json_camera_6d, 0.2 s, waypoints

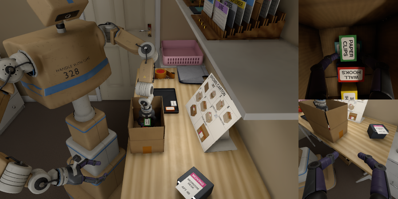R -202 292 795, 71 9 70, 58 48 -66, 50, tips 0 -33 146, 0 33 146. L -12 153 1177, 2 67 75, 100 -2 -1, 52, tips 0 35 146, 0 -34 147. Base. Camera 872, -2 -80 -60
{"right": {"position": [-0.202, 0.292, 0.795], "rotation": [0.394, -0.874, -0.285, 0.583, 0.477, -0.658], "gripper": 0.050, "thumb": [0.000, -0.033, 0.146], "index": [0.000, 0.033, 0.146]}, "left": {"position": [-0.012, 0.153, 1.177], "rotation": [-0.008, -0.745, 0.667, 1.000, -0.018, -0.008], "gripper": 0.052, "thumb": [0.000, 0.035, 0.146], "index": [0.000, -0.034, 0.147]}, "base": [0.000, 0.000, 0.000]}

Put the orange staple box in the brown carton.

{"right": {"position": [-0.202, 0.292, 0.795], "rotation": [0.394, -0.874, -0.284, 0.583, 0.477, -0.658], "gripper": 0.049, "thumb": [0.000, -0.034, 0.146], "index": [0.000, 0.033, 0.147]}, "left": {"position": [-0.012, 0.153, 1.177], "rotation": [-0.008, -0.745, 0.667, 1.000, -0.018, -0.008], "gripper": 0.073, "thumb": [0.000, 0.046, 0.146], "index": [0.000, -0.045, 0.147]}, "base": [0.000, 0.000, 0.000]}
